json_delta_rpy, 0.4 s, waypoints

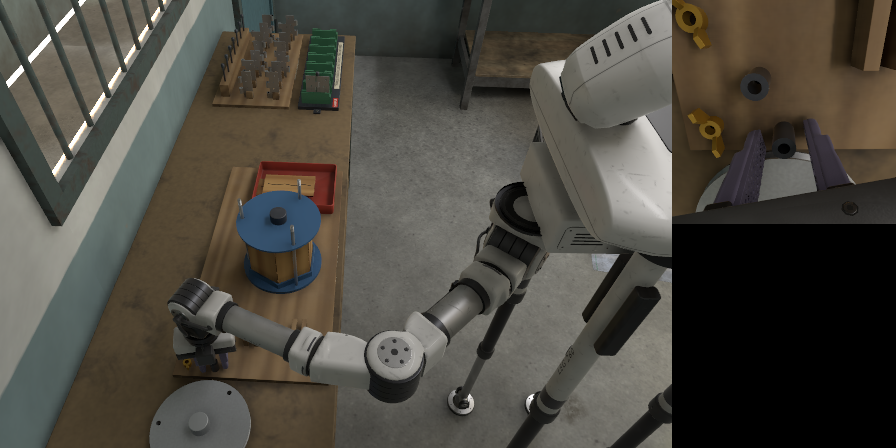R 836 138 852, -1 0 -100, -98 -19 1, 34. Camera 585 653 1829, 0 -68 -73, -100 -2 1

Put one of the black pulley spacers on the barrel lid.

{"arm": {"position": {"x": 0.2, "y": 0.0, "z": 0.1}, "grip": 0.00}}
